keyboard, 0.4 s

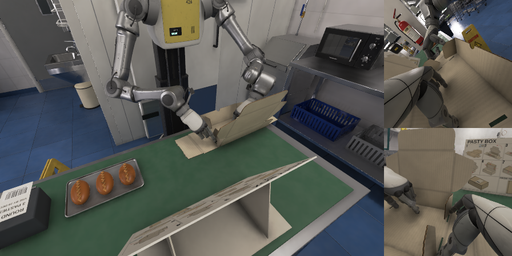R 65 521 624, 48 84 25, 45 1 -89, 67, tips 9 -5 134, 16 108 135, 7 47 80, -11 43 72. L 229 534 677, 5 99 -10, 86 1 51, 52, tips 11 -4 134, 16 -98 135, 7 -47 79, -11 -43 69. Base. Camera 1420, -1 62 78, 100 2 0

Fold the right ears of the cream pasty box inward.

R> d41 f1 w23 i1 l1 x1 L> f1 w1 z2
